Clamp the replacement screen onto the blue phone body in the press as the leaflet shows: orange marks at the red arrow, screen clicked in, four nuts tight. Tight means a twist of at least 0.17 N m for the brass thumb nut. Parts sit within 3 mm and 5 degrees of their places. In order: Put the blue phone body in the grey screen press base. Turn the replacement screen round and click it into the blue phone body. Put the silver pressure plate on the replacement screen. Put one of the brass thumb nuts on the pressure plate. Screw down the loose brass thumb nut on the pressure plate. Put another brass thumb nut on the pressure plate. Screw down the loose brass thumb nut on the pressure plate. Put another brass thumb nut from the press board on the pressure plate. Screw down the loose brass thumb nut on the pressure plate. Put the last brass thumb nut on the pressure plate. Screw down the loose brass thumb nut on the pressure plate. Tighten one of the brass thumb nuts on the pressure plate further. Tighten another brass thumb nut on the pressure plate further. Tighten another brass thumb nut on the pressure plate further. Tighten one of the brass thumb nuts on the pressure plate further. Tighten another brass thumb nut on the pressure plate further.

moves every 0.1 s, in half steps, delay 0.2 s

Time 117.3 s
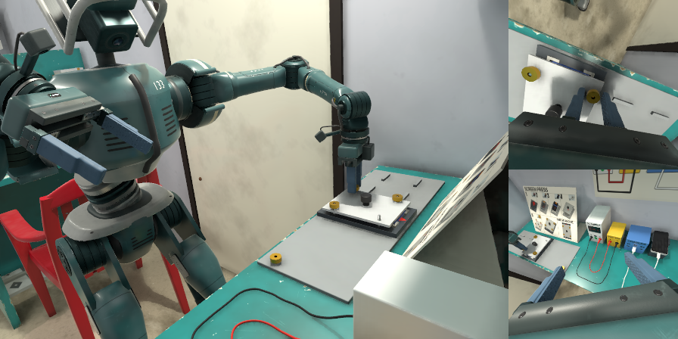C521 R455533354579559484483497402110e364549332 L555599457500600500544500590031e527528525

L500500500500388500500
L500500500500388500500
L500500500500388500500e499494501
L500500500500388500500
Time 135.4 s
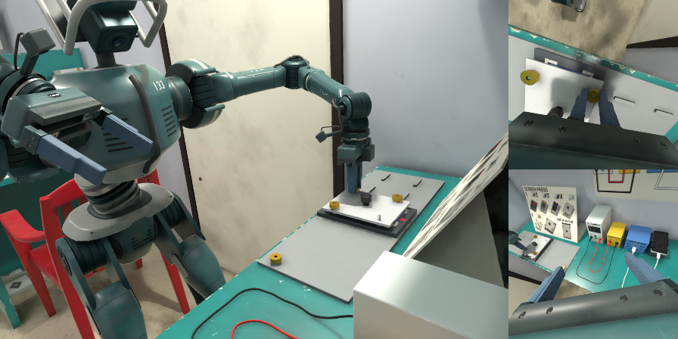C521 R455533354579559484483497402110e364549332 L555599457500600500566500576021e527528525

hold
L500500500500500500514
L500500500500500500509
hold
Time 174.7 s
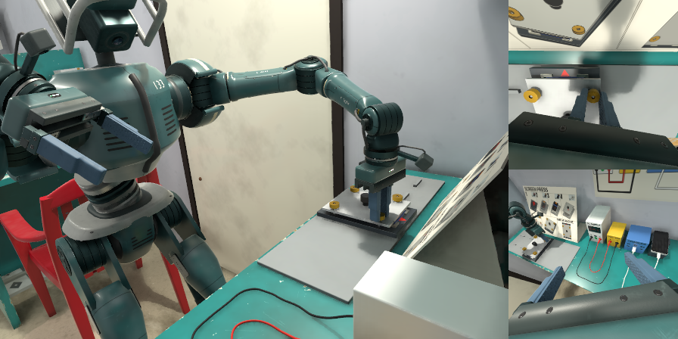C521 R455533354579559484483497402110e363549332 L559599419500600500414500449021e535527488

L500500500500622500500e500500500
L500500500500620500500
L500500500500620500500
L500500500500620500500
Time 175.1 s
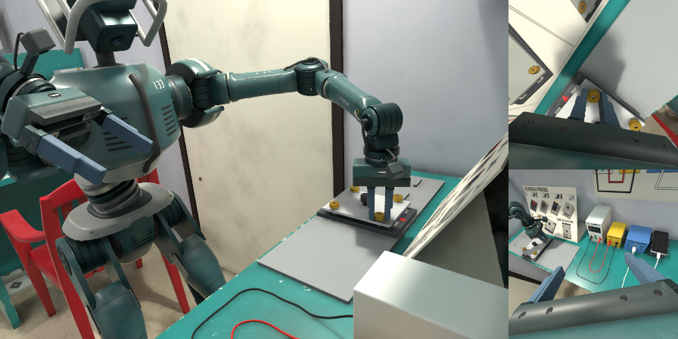C521 R455533354579559484483497402110e363549332 L559599419500600500407500536021e535528488

L500500500500620500500
L500500500500620500500e500500500
L500500500500622500500
L500500500500622500500
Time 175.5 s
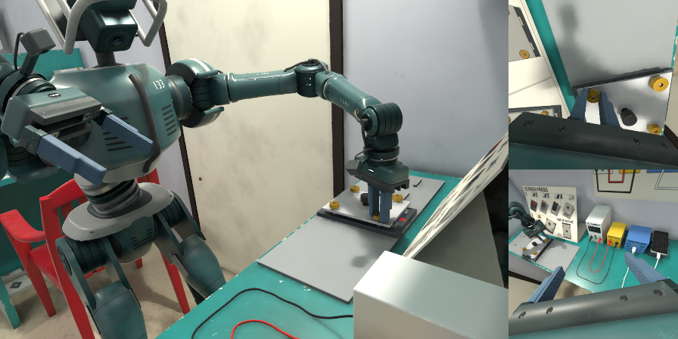C521 R455533354579559484483497402110e363549332 L559599419501600500469500595021e535530489

L500500500500616500500
L500500500500590500500
L500500500500560500500
L500500500500534500500
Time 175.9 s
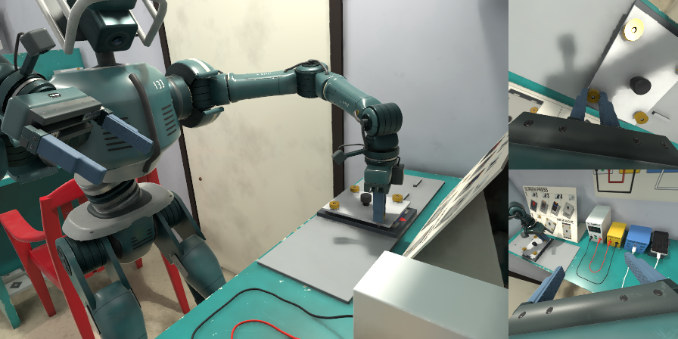C521 R455533354579559484483497402110e363549332 L559599419501600500551500586021e535530489

L500500500500518500500
L500500500500510500500
L500500500500506500500
hold
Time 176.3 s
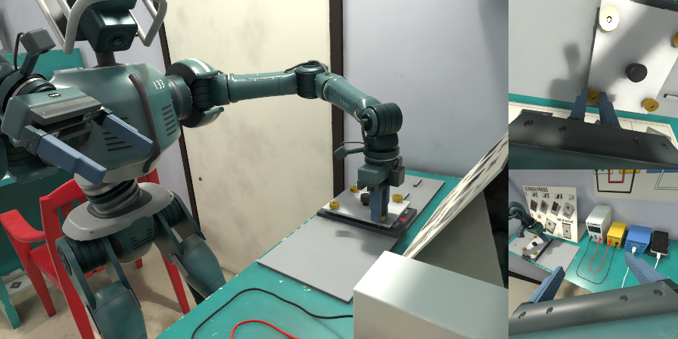C521 R455533354579559484483497402110e363549332 L559599419500600500570500572021e535531489

hold
L500500500500502500514
L500500500500502500512
L500500500500500500500
hold
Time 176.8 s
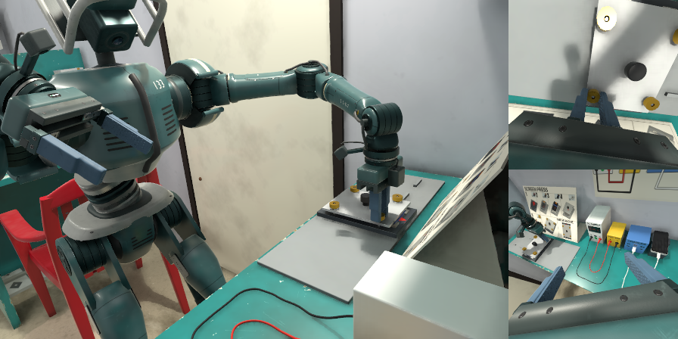C521 R455533354579559484483497402110e363549332 L559599419500600500571500570023e535531489

L500496500
L500484500500498500500e500486497
L497472503500490500500
L487476512500464500500
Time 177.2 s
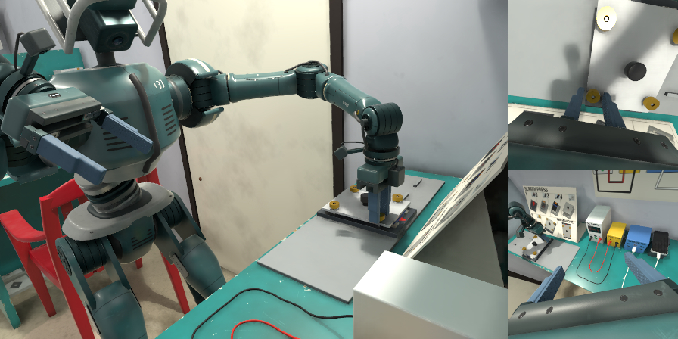C521 R455533354579559484483497402110e363549332 L559599419500600500571500570033e535531489

L475488523500438500505
L467496529500416500500
L464498532500404500500
L461500535499400501497
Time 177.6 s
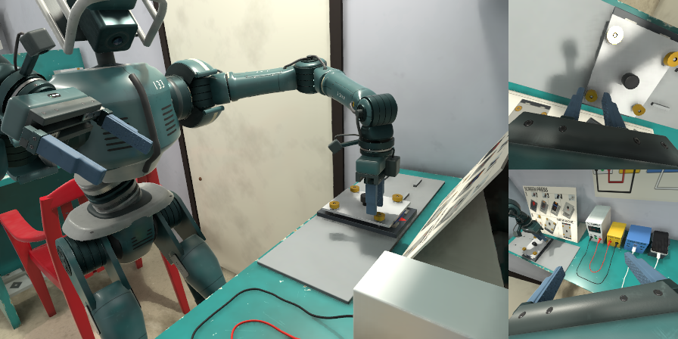C521 R455533354579559484483497402110e363549332 L556595422501600500551500586037e535527493

L461500535500398503500e495492542
L461500535501398501500e495490534
L460500533501398501500e494494535
L463500531500406500500
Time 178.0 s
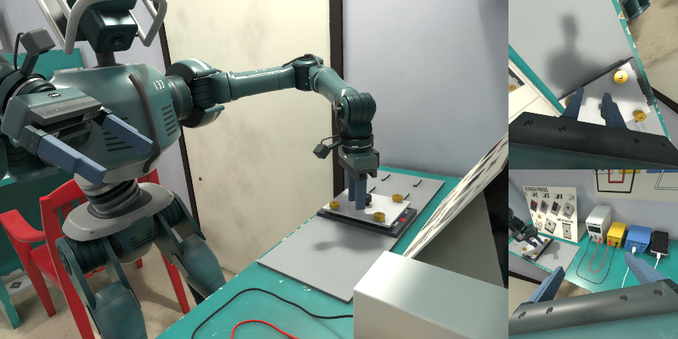C521 R455533354579559484483497401110e363549332 L548595429500600500481501598035e534527502

L469502528500418500500
L478506520500440500500
L485516513501462501500
L493522507501480501500
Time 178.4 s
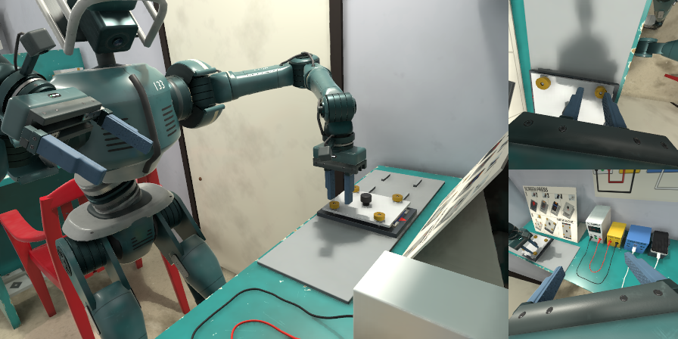C521 R455533354579559484483497402110e364549332 L540595435501600500423501564035e533526509

L499524501500494500474
L500516500
hold
L500500500500500500500
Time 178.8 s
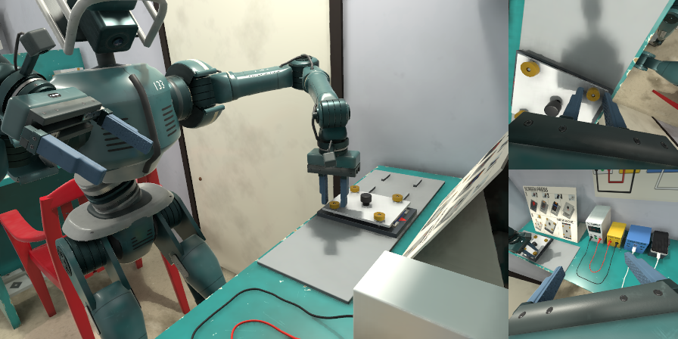C521 R455533354579559484483497402110e364549332 L538599437500600500413500549032e533528510

L500500500500504500500
L500500500500528500500
L500500500500554500500
L500500500500568500500
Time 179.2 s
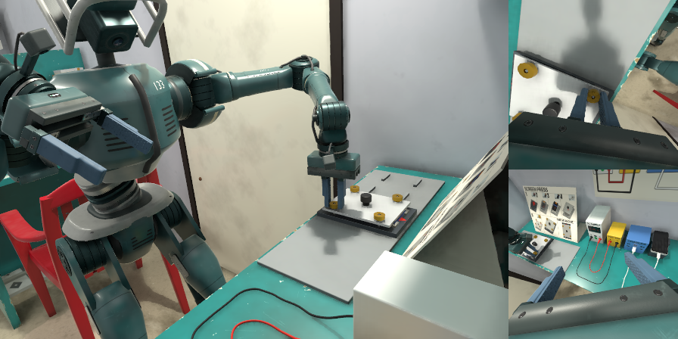C521 R455533354579559484483497402110e364549332 L538599437501600500413500550021e533528510

L500500500500570500500e500494497
L500500500500568500500
L500500500500568500500
L500500500500570500500
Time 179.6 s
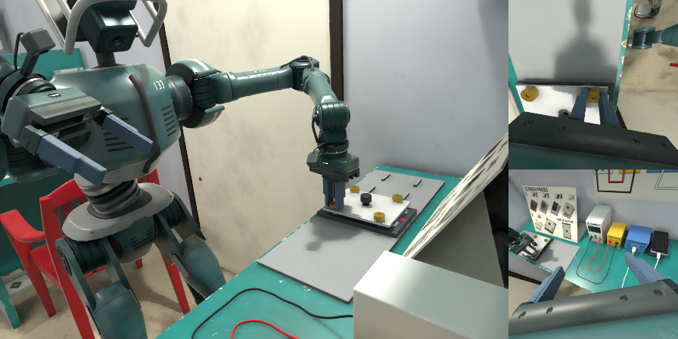C521 R455533354579559484483497402110e364549332 L538599437500600500444500583021e533528510

L500500500500568500500
L500500500500558500500
L500500500500548500500
L500500500500532500500
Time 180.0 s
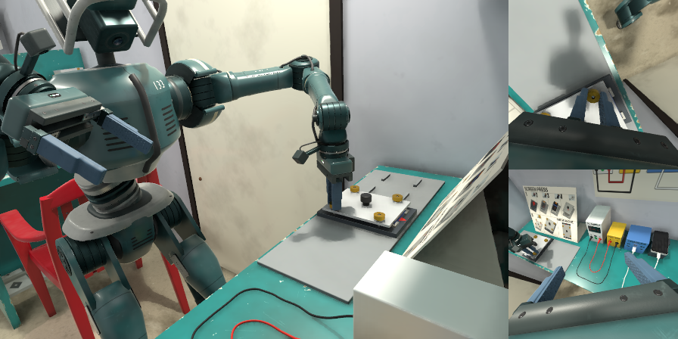C521 R455533354579559484483497402110e363549332 L538599437500600500491500600021e533528510

L500500500500520500500
L500500500500510500500
L500500500500506500500
hold
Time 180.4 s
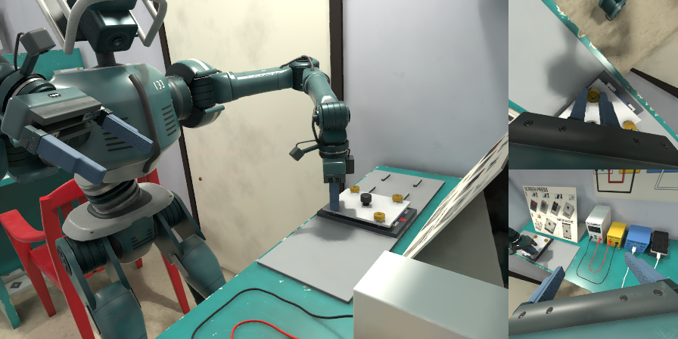C521 R455533354579559484483497402110e363549332 L538599437500600500517500598021e533528510

hold
L500500500500500500514
L500500500500500500512
hold
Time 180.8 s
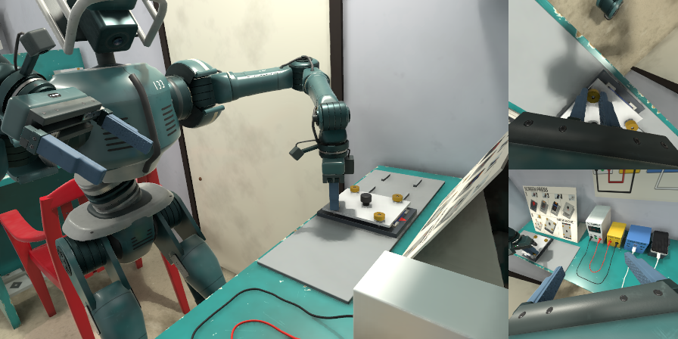C521 R455533354579559484483497402110e363549332 L538599437500600500520500598021e533528510

hold
L500496500
L500482500
L503466500500498500500e499484501
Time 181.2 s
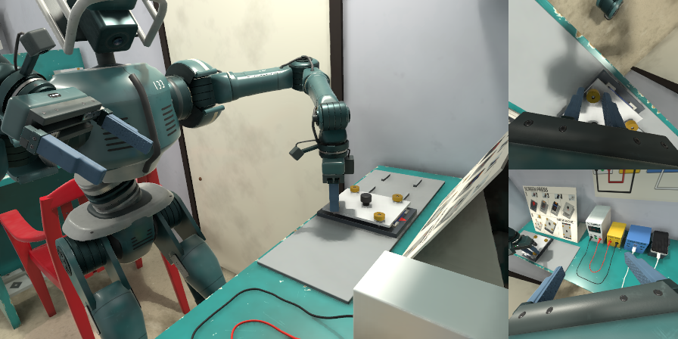C521 R455533354579559484483497402110e363549332 L538599437500600500520500598033e533528510

L508462500500484500505e499482501
L517468501500464500500e499484499
L533482500500438500500
L545494502500416500497
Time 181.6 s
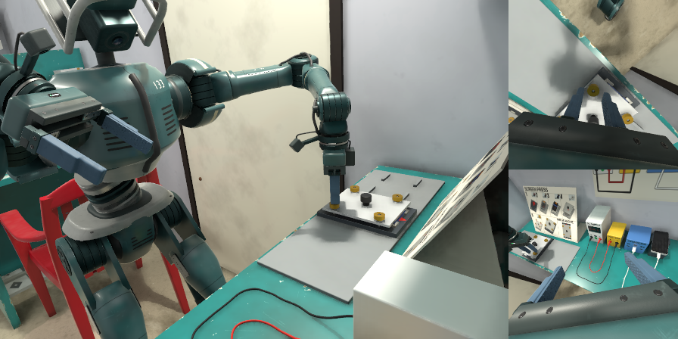C521 R455533354579559484483497402110e363549332 L539594437500600500516500599034e532526511

L552498501500402500500
L554500503500398500500
L554502503500396500500e502496490
L554502503500396500500
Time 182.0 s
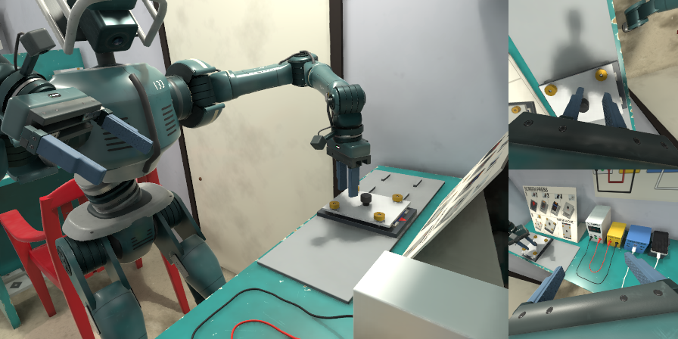C521 R455533354579559484483497402110e363549332 L548591438500600500459500591035e532525510

L555500502500396500500
L555500502500396500500
L554500503500396500500
L554500503500398497500
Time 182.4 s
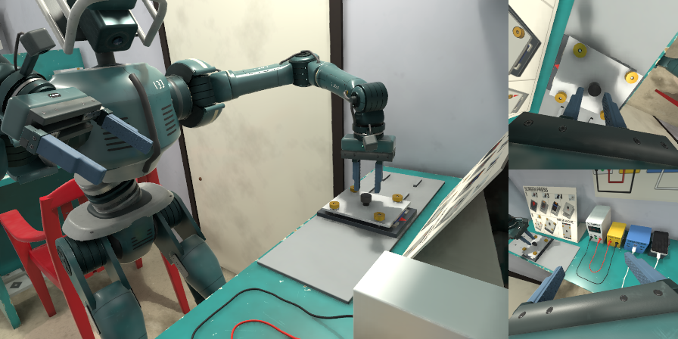C521 R455533354579559484483497402110e363549332 L559591438500600500407500536035e533525507

L551500503500404497500e503492479
L544500501500416500500
L535504500500434500500
L524514500500454500500
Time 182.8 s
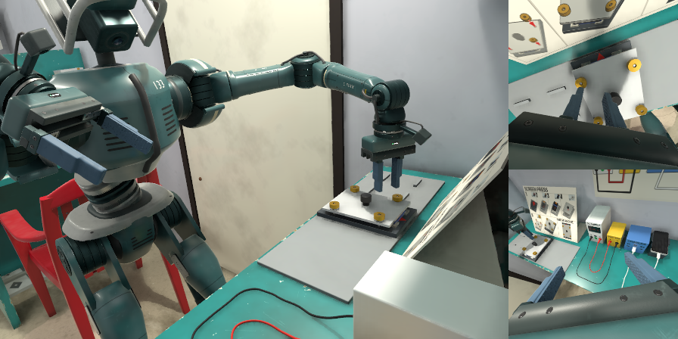C521 R455533354579559484483497402110e363549332 L571592439500600500407500463035e534525503

L511524501501476499500
L503528500
L500528500
L500526500499502499474
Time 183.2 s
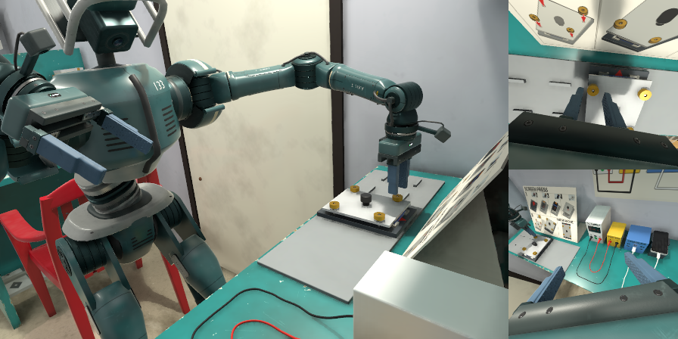C521 R455533354579559484483497402110e364549332 L576594439500600500427500432035e534526500

L500516500
L500506503500500500500
hold
L500502500500504500500
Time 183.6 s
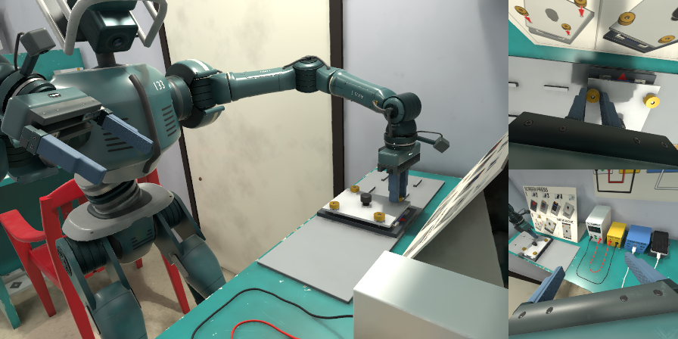C521 R455533354579559484483497402110e364549332 L576599439501600500426501432022e534528499

L500502500500528500500
L500502500500554500500
L500502500500568500500
L500502500500570500500
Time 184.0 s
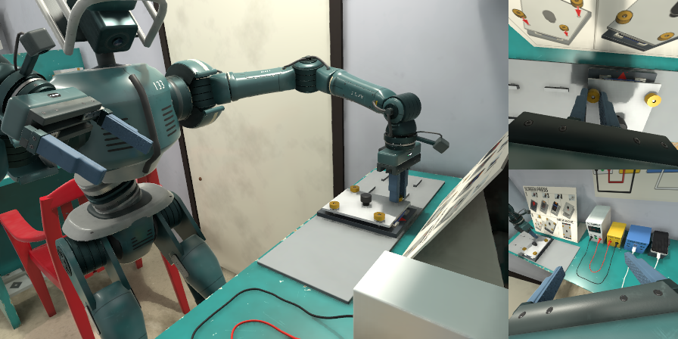C521 R455533354579559484483497402110e364549332 L576599439501600500421501439021e534528499

L500502500500570500500
L500502500500570500500
L500502500500572500500
L500502500500570500500
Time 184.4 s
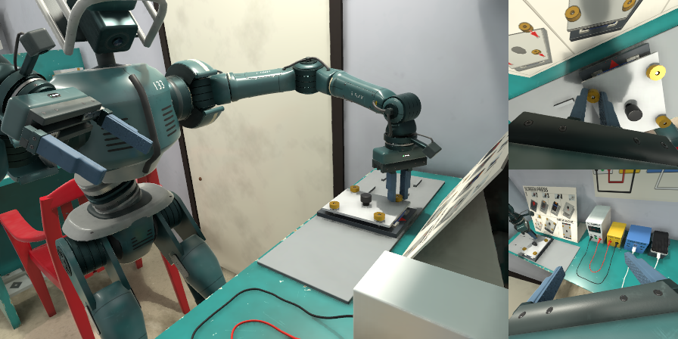C521 R455533354579559484483497402110e364549332 L576599439501600500401501484021e534529500

L500502500500562500500e502498496
L500502500500550500500
L500502500500534500500
L500502500500522500500
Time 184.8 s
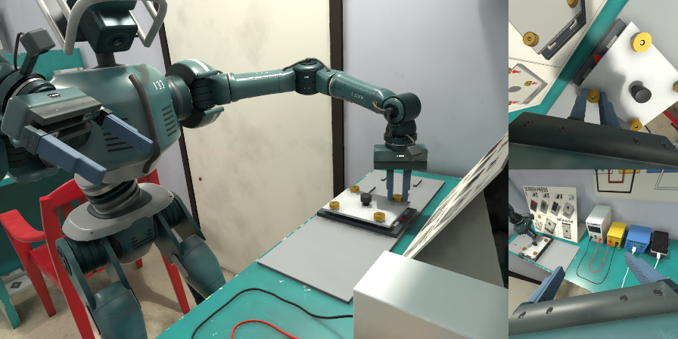C521 R455533354579559484483497402110e364549332 L576599439500600500405500532021e534529500

L500502500500514500500
hold
hold
L500502500500502500514
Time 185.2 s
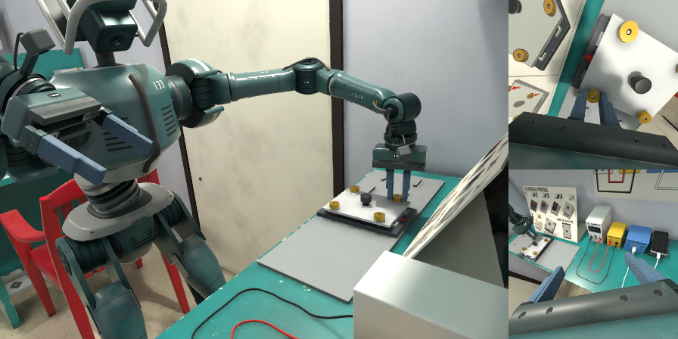C521 R455533354579559484483497402110e363549332 L576599439500600500412500548021e534529500

L500502500500502500512
hold
hold
L500496500
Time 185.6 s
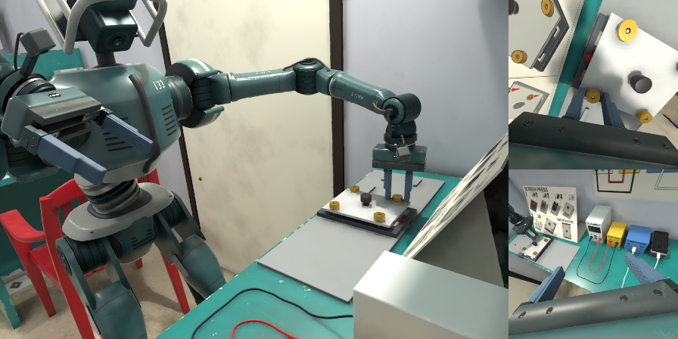C521 R455533354579559484483497402110e363549332 L576599439500600500413500549033e534529500

L500484500
L497472503500492500500
L487474512500468500505
L476486521500442500500
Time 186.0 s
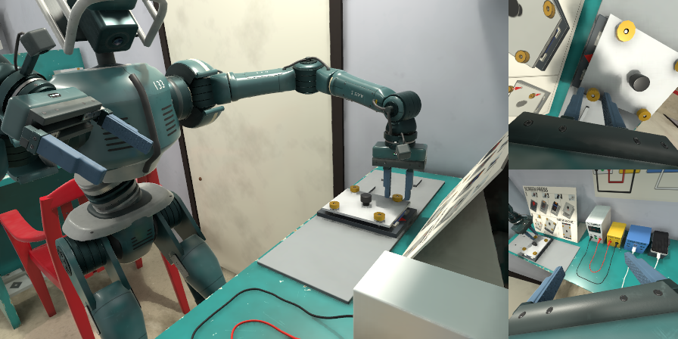C521 R455533354579559484483497402110e363549332 L576597439500600500413500549033e534529500

L469496531501420501497
L463498533501408501500
L460498536500402500500e487488549
L460500536500402500500
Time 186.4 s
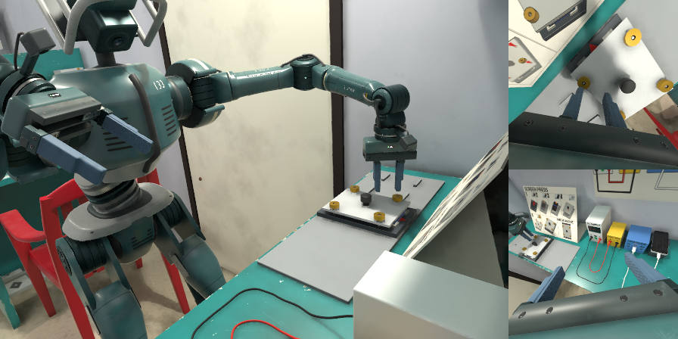C521 R455533354579559484483497401110e363549332 L570595444500600500400500504035e533527507

L460500536500402500500
L461500535500404500500
L464500532500412500500
L469502525500424503500
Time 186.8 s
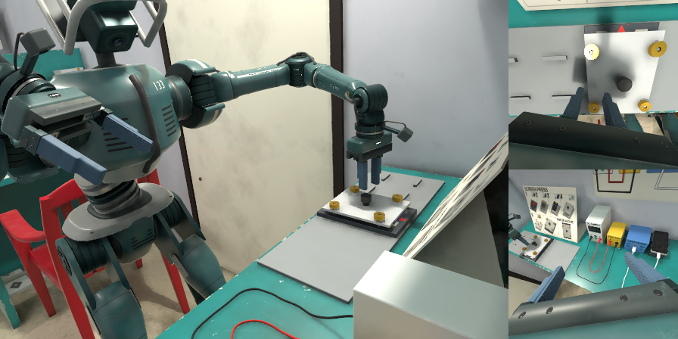C521 R455533354579559484483497402110e364549332 L562594452501600500423501437035e530526517

L479508519501446501500
L487518512501466501500
L493524507500484500500
L497524503500496500474
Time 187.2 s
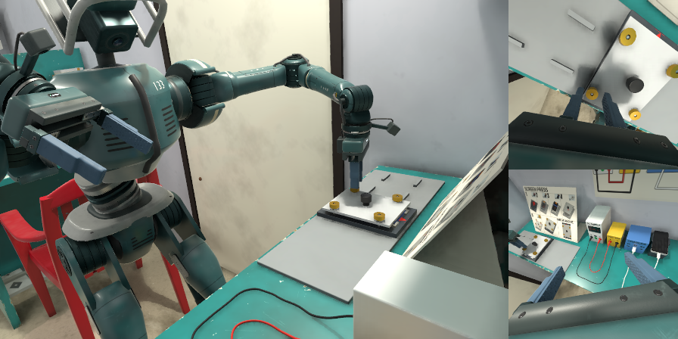C521 R455533354579559484483497402110e364549332 L556596457501600500461501408035e527527524

L500514500
hold
hold
hold
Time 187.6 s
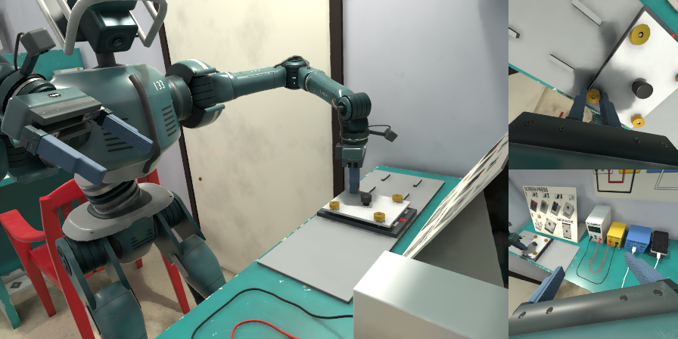C521 R455533354579559484483497402110e364549332 L555599457500600500465500406022e527528525

hold
L500500500500504500500
L500500500500528500500
L500500500500554500500
L500500500500568500500e500496500
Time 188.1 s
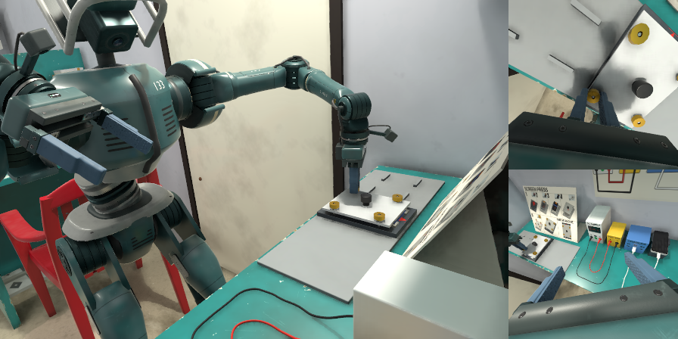C521 R455533354579559484483497402110e364549332 L555599457500600500462500407021e527528525

L500500500500570500500
L500500500500568500500
L500500500500568500500
L500500500500570500500
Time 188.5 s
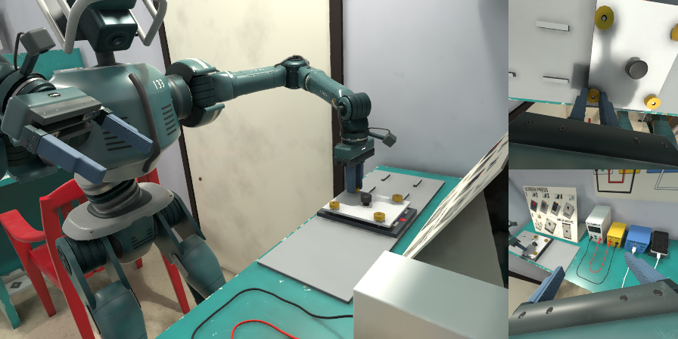C521 R455533354579559484483497401110e363549332 L555599457500600500423501436021e527528525

L500500500500568500500
L500500500500560500500e500494497
L500500500500548500500
L500500500500534500500
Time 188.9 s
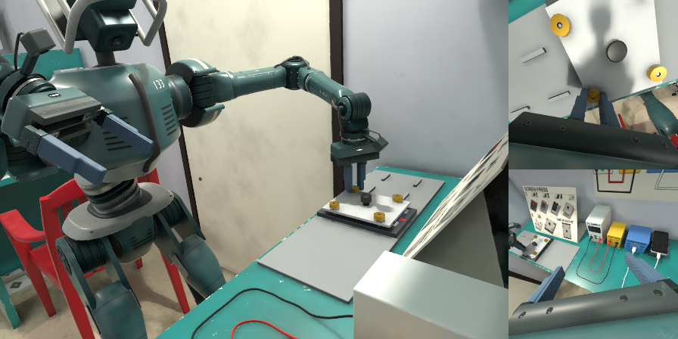C521 R455533354579559484483497402110e363549332 L555599457500600500402500481021e527529525

L500500500500520500500
L500500500500512500500
L500500500500508500500
hold
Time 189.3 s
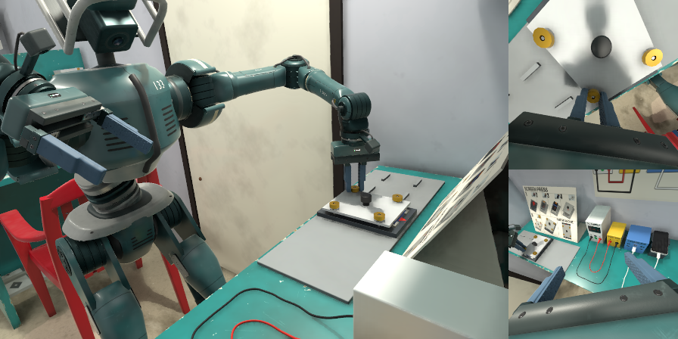C521 R455533354579559484483497402110e363549332 L555600457500600500400500502021e527528525

hold
L500500500500502500514
L500500500500502500512
hold
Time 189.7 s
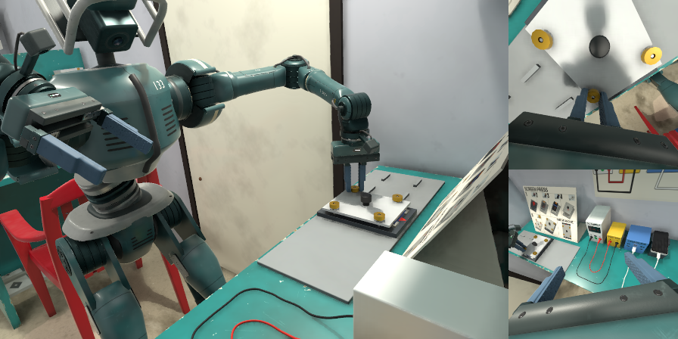C521 R455533354579559484483497402110e363549332 L555600457500600500400500504021e527528525

hold
L500498500
L499484499500498500500
L496470496500492500500
L485474484500466500500
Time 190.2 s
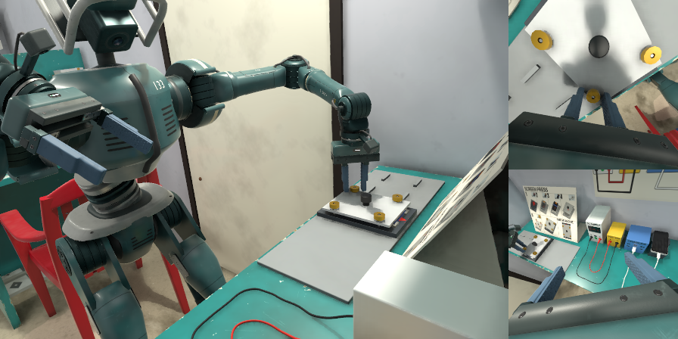C521 R455533354579559484483497402110e363549332 L555599457500600500400500505033e527528525

L475486469500438500505
L465496459500418500500
L459500454500406500500e513492467
L457500452500400500497e513490464
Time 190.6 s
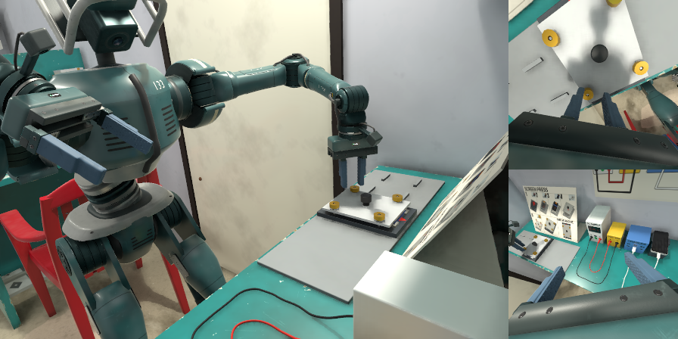C521 R455533354579559484483497402110e363549332 L552595454500600500402500480037e528527523

L457500452499400501500e512488462
L461500457499410501500e510494467
L467500463500422500500e509496471
L476508473500442500500
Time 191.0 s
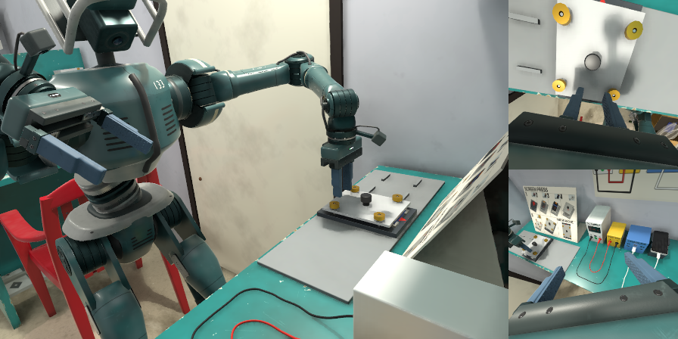C521 R455533354579559484483497402110e363549332 L544595444500600500439500421035e531525516

L487516482500462500500
L493522493500482500500
L499524499500494500474
L500514500500500500500
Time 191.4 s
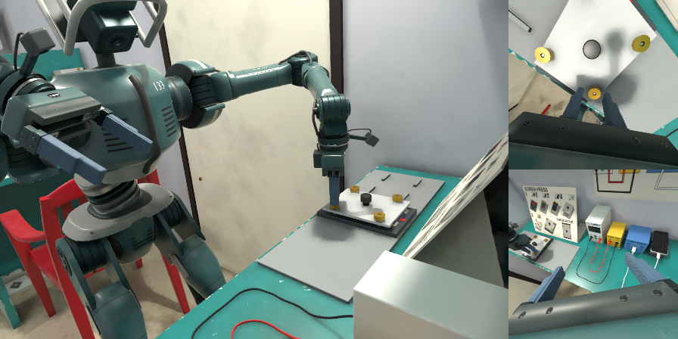C521 R455533354579559484483497402110e364549332 L538596437501600500479500402035e532525510

L500504500
hold
hold
hold
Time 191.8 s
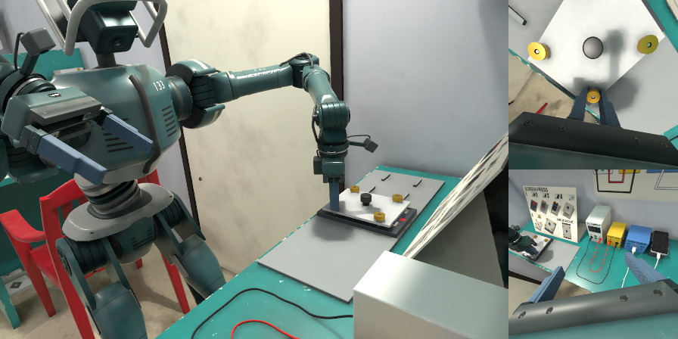C521 R455533354579559484483497402110e364549332 L538599437501600500481500402022e533526510

L500500500500504500500
L500500500500528500500
L500500500500554500500
L500500500500566500500
L500500500500568500500
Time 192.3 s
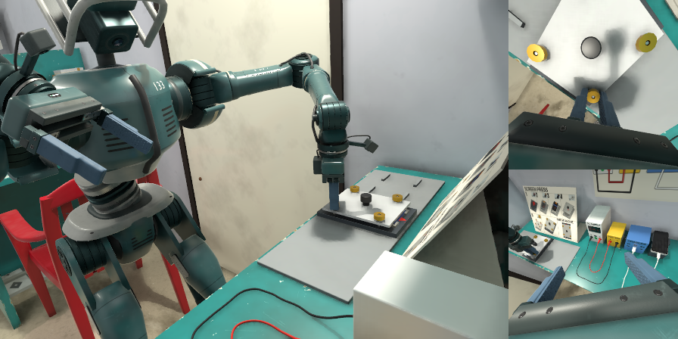C521 R455533354579559484483497402110e364549332 L538599437501600500474500404021e533526510

L500500500500568500500e500496497
L500500500500568500500
L500500500500568500500
L500500500500568500500
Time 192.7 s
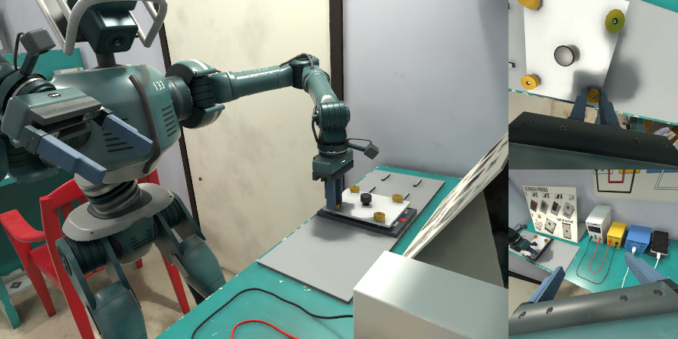C521 R455533354579559484483497402110e364549332 L538599437501600500432500427021e533526510

L500500500500560500500
L500500500500550500500
L500500500500536500500
L500500500500522500500
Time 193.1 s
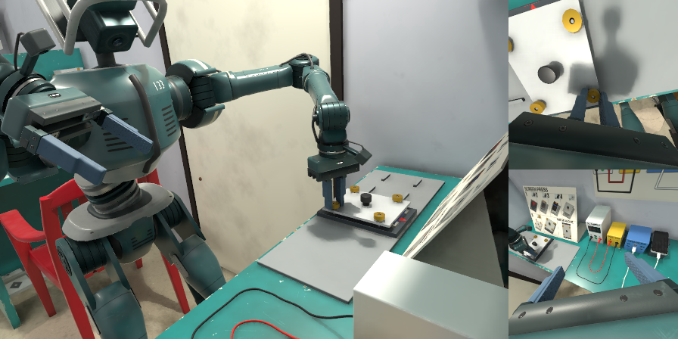C521 R455533354579559484483497402110e364549332 L538599437501600500406501465021e533527510

L500500500500512500500
L500500500500508500500
L500500500500506500500
hold
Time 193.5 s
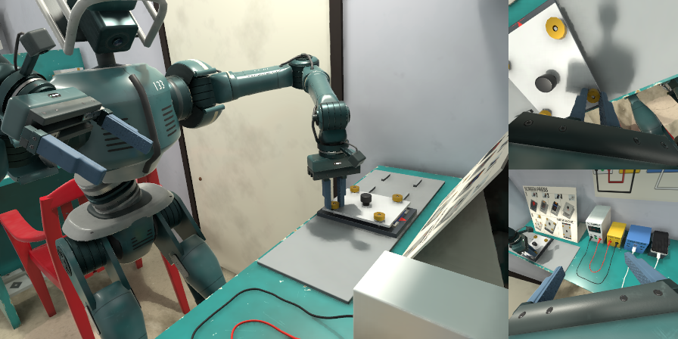C521 R455533354579559484483497402110e364549332 L538599437501600500402500482022e533527510

hold
L500500500500504500514
L500500500500502500511
L500500500500502500500
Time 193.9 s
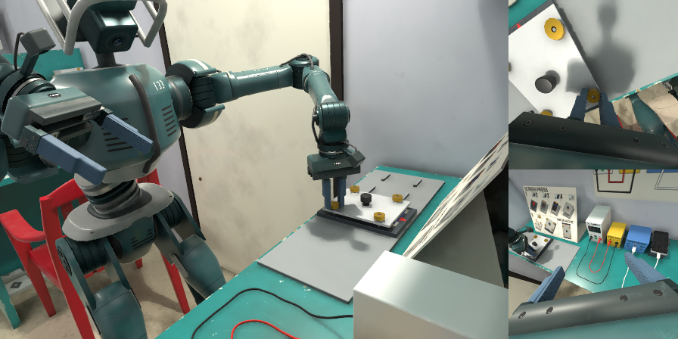C521 R455533354579559484483497402110e364549332 L538599437500600500401500484022e533527510

hold
L500492500
L500476500500498500500e499484501
L506472495500480500500
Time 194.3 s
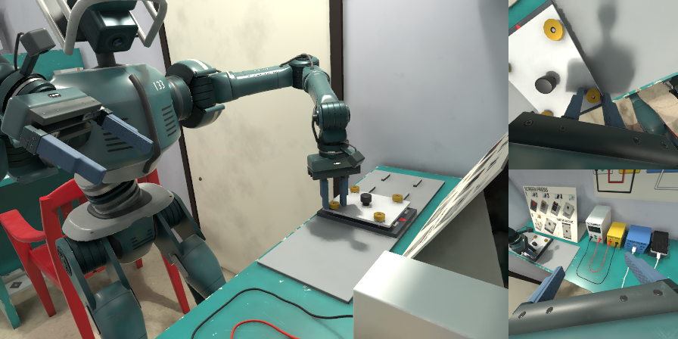C521 R455533354579559484483497402110e364549332 L538599437500600500401500485033e533527510

L515482487500452500500
L524492479501428501505
L530498473501412501500
L533500471500402500500
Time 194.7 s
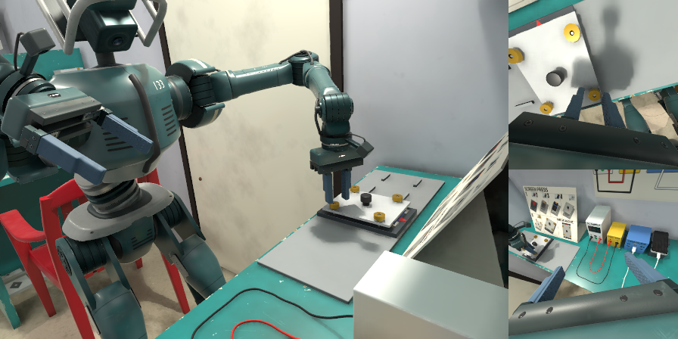C521 R455533354579559484483497402110e363549332 L540595435500600500408500462033e533524509

L533500471499400499497e505494466
L531500472500400500500e503490468
L533500471500398500500
L534500472500398500500
